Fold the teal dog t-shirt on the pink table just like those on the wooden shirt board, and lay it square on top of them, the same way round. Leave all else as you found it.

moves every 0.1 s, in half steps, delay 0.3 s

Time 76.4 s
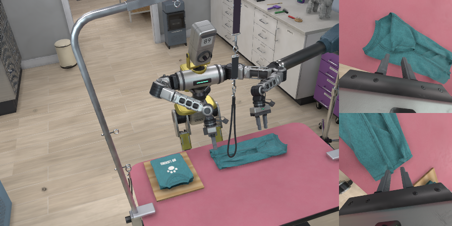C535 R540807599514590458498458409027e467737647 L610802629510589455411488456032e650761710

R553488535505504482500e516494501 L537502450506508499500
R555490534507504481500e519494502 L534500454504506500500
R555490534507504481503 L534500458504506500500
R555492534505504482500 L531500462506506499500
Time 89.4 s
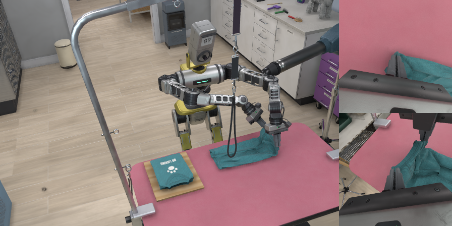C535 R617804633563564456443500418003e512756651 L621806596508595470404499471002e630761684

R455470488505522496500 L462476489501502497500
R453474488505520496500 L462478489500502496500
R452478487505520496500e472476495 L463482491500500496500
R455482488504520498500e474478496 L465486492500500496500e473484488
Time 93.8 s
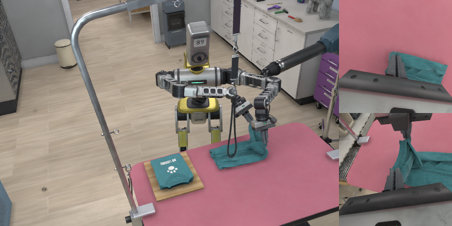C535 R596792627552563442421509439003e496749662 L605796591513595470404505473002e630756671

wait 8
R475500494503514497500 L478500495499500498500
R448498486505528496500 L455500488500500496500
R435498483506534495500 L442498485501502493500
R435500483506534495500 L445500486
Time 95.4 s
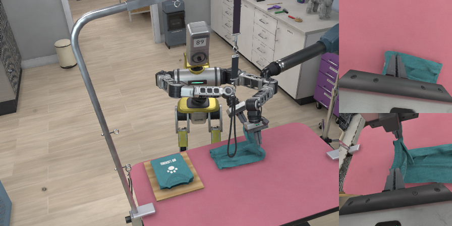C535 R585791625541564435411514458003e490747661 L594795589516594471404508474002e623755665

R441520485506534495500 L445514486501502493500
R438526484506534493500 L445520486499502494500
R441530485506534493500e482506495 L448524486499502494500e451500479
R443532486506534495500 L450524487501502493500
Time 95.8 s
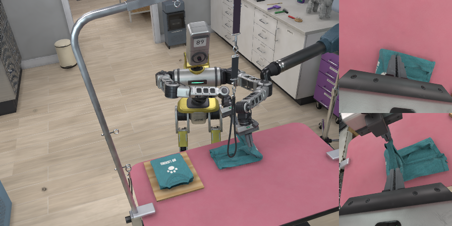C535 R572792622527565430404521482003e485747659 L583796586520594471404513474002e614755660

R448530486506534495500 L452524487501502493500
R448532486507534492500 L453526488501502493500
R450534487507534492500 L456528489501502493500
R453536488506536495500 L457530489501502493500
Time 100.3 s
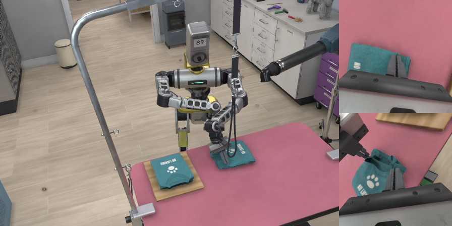C535 R538814613490573432417531546003e473758656 L551815578532591472406526478002e579763650

R491508500 L491508500
hold
hold
hold
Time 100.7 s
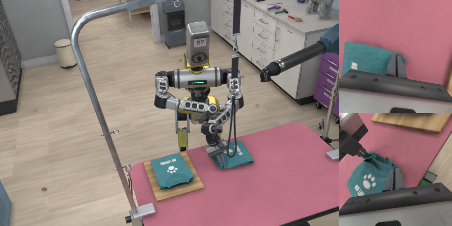C535 R534817612490573432417531546003e470759655 L548818577531591472406526478002e573765651

R497500499500500500510 L497500499500500500510
R496500500500500500512 L496500500500500500512
R494500501 L493500499
R493500503 L491500500
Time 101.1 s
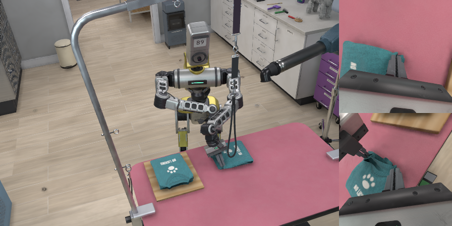C535 R533817612490573433417531546006e470759655 L547818577531591472406526478002e573765651

R485500505502500504500 L484500499498500505500
R478500505506500508500 L477502497496500511500
R471502504508500512500e492486502 L472502495493500514500
R469504505509500511500 L469504494493500514503
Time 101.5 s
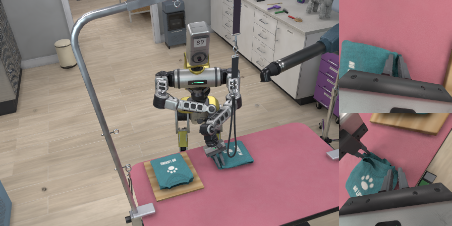C535 R532818613489573433417531546015e468759655 L545818577531591472406526478014e571765651

R474504505509500511500 L472504495493500514500
R482500504509500509507 L477502497494500511505
R492496502506500508500 L490496498498500510500
R502490499506500508506 L498490501503500507506
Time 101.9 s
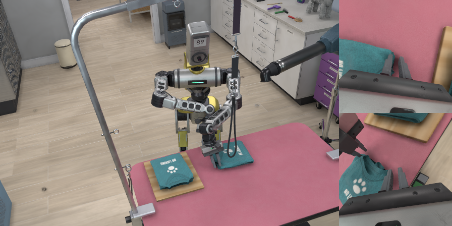C535 R526818614484576437415521548015e466757656 L539819576522592468404515477017e572766651

R511482499506500508500 L503482503504500505500
R517472499505500506505 L506474504506500504507
R523466498505500506500 L513468505506500504500
R530466497505498506500 L515466504504500505500
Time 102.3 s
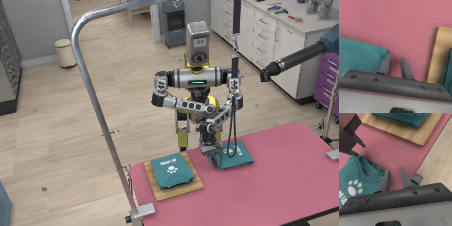C535 R525817614479578441413513548028e467756656 L537818576516593468403509477028e573766651

R521478497 L512478503503500503500
R506492499501500502500
hold
hold
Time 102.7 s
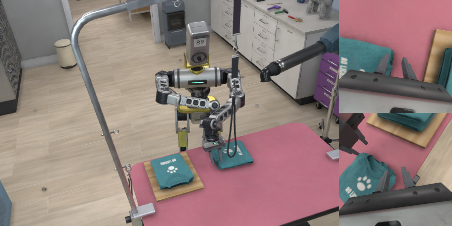C535 R530810614476579443413507548033e473753656 L540811577513595471403507477035e576763650

R509512496 L510510502e513494500
R516522493 L520520504e529504500
R517526494 L521522503e529510500
R514524496 L517522503e522512501
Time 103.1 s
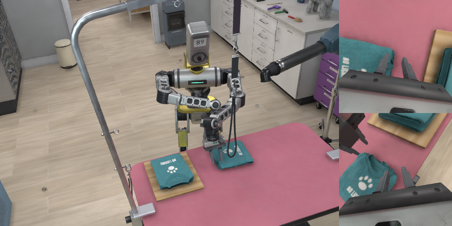C535 R530810614475579444413507548033e474753656 L540811577513595471403507477035e576762650

R505520498 L508520503e511506499
R502520499 L503520501e504510500
R500520500 L500518500e499512498
R500518500 L500518500e500510500
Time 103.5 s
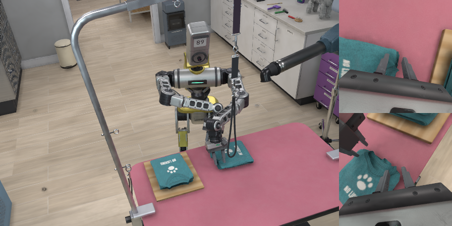C535 R533815612475579444413507548033e478756656 L544816578513595471403507477035e581763650

R500516500 L500518500e500508500
R500516500 L500516500
R500516500 L498514501
R500514500 L500514500
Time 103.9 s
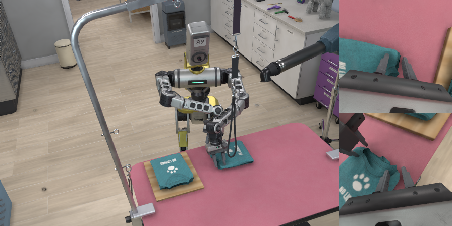C535 R533819612475579444413507548033e478758656 L544820578513595471403507477035e582766650

L500512500
R500508500
hold
hold
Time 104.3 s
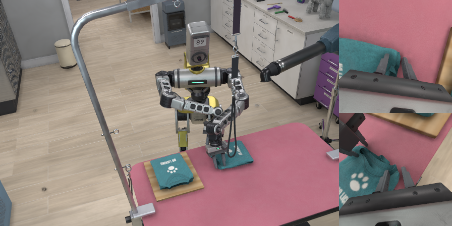C535 R533821612475578443413508548033e478759656 L544821578514595471403507477035e582767650

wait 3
R500508500498500496500 L500510500503500492500
R500508500497500493497 L500510500504500485495
R502508499498500492500 L502510499505500487500
R504508498500500496495 L503510501502500495494
R504506498 L504508500502500499500
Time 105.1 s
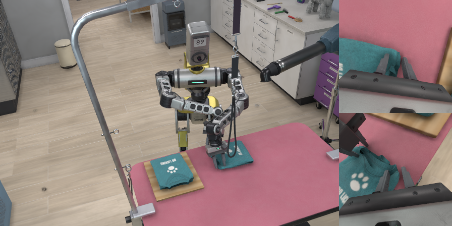C535 R534821612476578442413509548033e478760656 L544821578516594471403509477035e580767650

R504506498501500497495 L504508500502500499495
R504506498 L504508500503500497500
R504506498501500497495 L504510500503500497495
R505506496 L507510501
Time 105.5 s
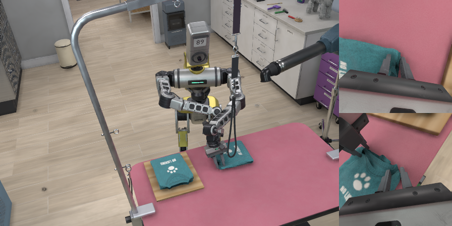C535 R534821612479577440413514548025e477760656 L545822578522594473404516478025e576767650

R503506497501500497496 L507508501501500497495
R505506498 L509508500
R504506498499500498497 L507508501501500497495
R505506498499498498500 L509508500503498497500
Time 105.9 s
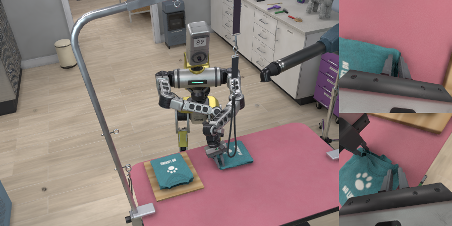C535 R535821612481577440414516548015e477760656 L545821579524593474404519478017e576767650

R505506496501498497497 L509508500503498497497
R505506496501500497500 L509508500503500497500
R502506499501500497500 L509508500501500497500
R500506500499500498500 L506510499500500496500
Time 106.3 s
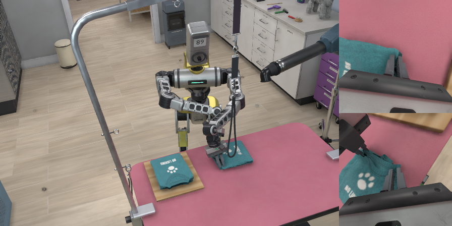C535 R536821611482577439414518548009e477760656 L546821579526593474405521478008e576766650

R500506500499500498500 L506510499502498495500
L506508499503498497490
R502508499502500499500
hold
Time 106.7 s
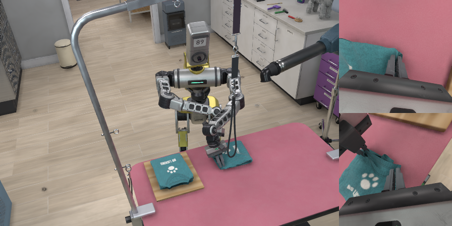C535 R536821611484577438414520547005e476760656 L547821579528592474405523478006e575766650

hold
R502496499 L506500499
R503486501 L509490500
R504480500 L509482500
R504476500 L505478502
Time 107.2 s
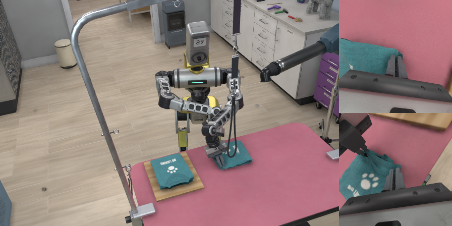C535 R536821611484576438415521548005e476761656 L547821579530592475406524478005e574766650

R503474501 L504476500
R503474501 L504476500
R503474501 L504474500
R503476501 L504476500
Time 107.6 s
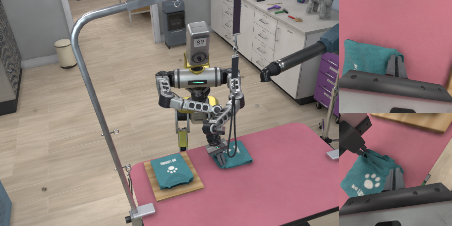C535 R537817611484577438415521548004e476759656 L548818579530592475406524478004e575765650

R503486501 L502484499
hold
hold
hold
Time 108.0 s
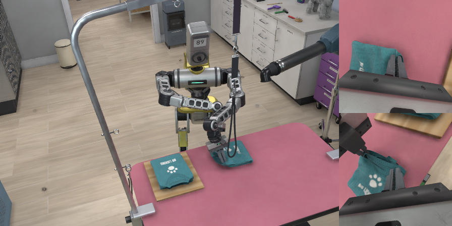C535 R538812611484577438415521548004e476756656 L549812579530592475406524478004e576762650

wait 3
R500502500 L500504500
R499512498502496499500 L498512501
R498524496504492500500 L497522499
R498528495504492500500 L495526498
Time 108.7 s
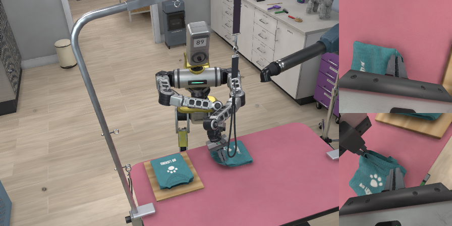C535 R538811611484577438415521548004e476756656 L549812579530592475406524478004e576762650

R498524496503492501500 L495524498
R496518500503492501500 L497518499
R494514501502492499508 L500512500
R493510499502494499500 L500506500
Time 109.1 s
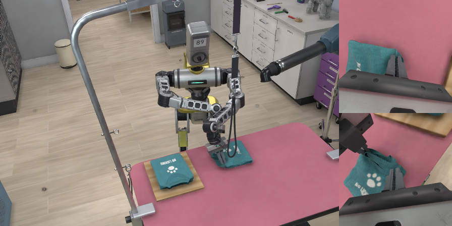C535 R538816610487578439412520544004e475758656 L548816579530592475406524478004e575764650

R492506502502498499520
R489504505
R487502506500500500512
R489502505
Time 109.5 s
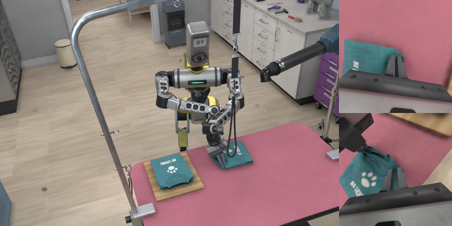C535 R536818610490579440410519540024e473759655 L548818579530592475406524478004e575765650

R493502503
R495504502
R498506501501500502500e504498500
R500510500e509496500
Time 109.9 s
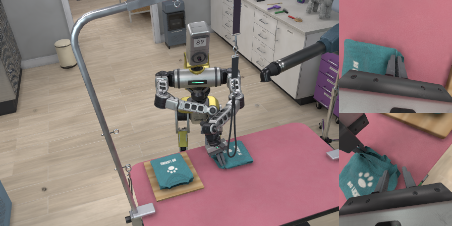C535 R534819611490579440410519540036e470759655 L548818579530592475406524478004e575765650

R502510499501500502500e504500500
R500512500
R500512500
hold
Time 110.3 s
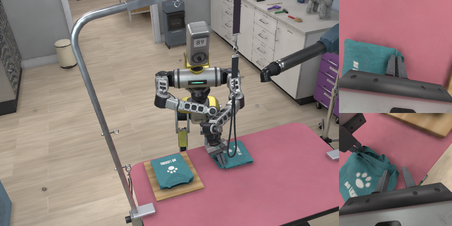C535 R534820611490580440410518540036e470759655 L548818579530592475406524478004e575765650

hold
hold
hold
hold
hold
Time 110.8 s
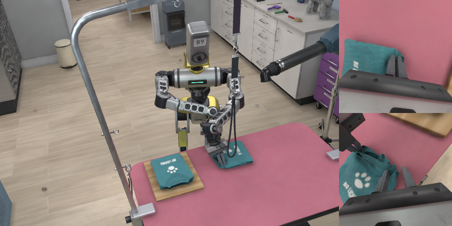C535 R534821611489579440410518540036e471759655 L548818579530592475406524478004e575765650

R502510499502500499495
R504510498502500499491
R505510498500500496500
R509508496499500494495
R509508496498498490500
R509508496498498490494
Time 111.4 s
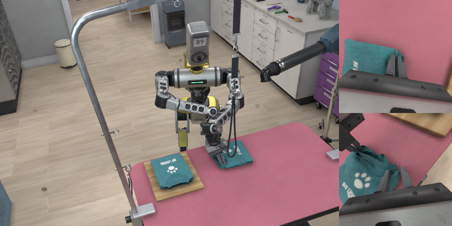C535 R534821612488579440410517540028e471759655 L548818579530592475406524478004e575765650

R509508496495498489500
R506508495494500487496
R506508495495498485500
R506508495496498486495
